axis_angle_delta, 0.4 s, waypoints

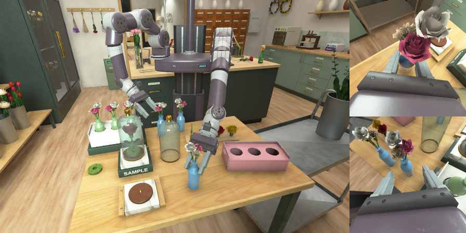R 381 -209 129, 36 69 -63, 88 -47 0, 76. L 740 -2 85, 70 -39 -60, -49 -87 0, 43. Base. Camera 1211 -43 535, -89 -5 -46, -4 100 -2

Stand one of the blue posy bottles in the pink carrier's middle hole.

right position: 0.0 0.0 0.0
left position: 0.0 0.1 1.1; gripper: 3.3
base: 0.0 0.0 0.0
